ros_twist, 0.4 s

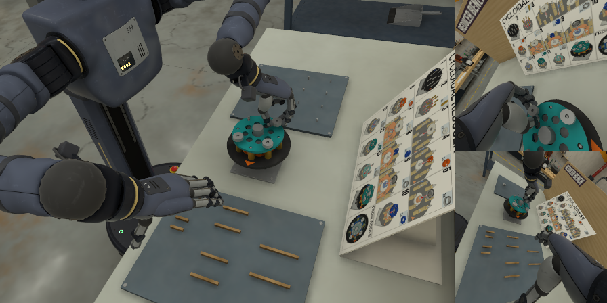R 539 -360 192, 0 0 -100, 34 94 0, 96, tips 15 -26 115, 21 119 115, 4 121 117, -12 121 113, -28 117 92. L 552 13 115, 0 0 -100, -71 -71 0, 17, tips 15 -31 124, 24 -63 126, 6 -63 125, -9 -40 63, -21 -39 57. Base. Camera 830 -571 707, -41 55 -73, 85 51 -9

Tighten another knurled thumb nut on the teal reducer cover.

right_twist: {linear: {x: 0.001, y: 0.001, z: -0.001}, angular: {x: 0.00, y: 0.00, z: 0.00}}
right_gripper: {position: 0.096}
right_thumb: {thumb_x: 0.000, thumb_y: 0.000, thumb_z: 0.000}
right_index: {index_x: 0.000, index_y: 0.000, index_z: 0.000}
right_middle: {middle_x: 0.000, middle_y: 0.000, middle_z: 0.000}
right_ring: {ring_x: 0.000, ring_y: 0.000, ring_z: 0.000}
right_little: {little_x: 0.000, little_y: 0.000, little_z: 0.000}
left_twist: {linear: {x: 0.002, y: 0.001, z: 0.000}, angular: {x: 0.01, y: 0.00, z: -1.26}}
left_gripper: {position: 0.002}
left_thumb: {thumb_x: -0.001, thumb_y: 0.000, thumb_z: 0.001}
left_index: {index_x: -0.002, index_y: 0.004, index_z: 0.000}
left_middle: {middle_x: 0.000, middle_y: 0.000, middle_z: 0.000}
left_ring: {ring_x: 0.000, ring_y: 0.000, ring_z: -0.008}
left_little: {little_x: 0.000, little_y: 0.000, little_z: -0.006}
cmd_vel: {linear: {x: 0.000, y: 0.000}, angular: {z: 0.000}}
